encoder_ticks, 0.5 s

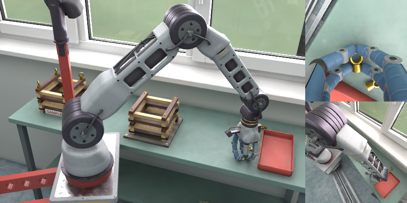R joints -9 43 100 0 39 -97, 876 92 736, -3 -1 -100, -28 96 0, 0, tips 18 -6 146, 18 7 146, -18 15 147, -18 -14 146. Torso joints 296. Base. Camera 485 -894 1584, 5 86 -52, 100 -5 0
1942,2533,3184,2046,2494,944,0,18,-6,146,18,7,146,-18,15,147,-18,-14,146,296,0,0,2048

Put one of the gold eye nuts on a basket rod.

1929,2535,3110,2055,2688,1034,0,18,-5,145,18,4,145,-18,10,145,-18,-9,145,296,0,0,2048
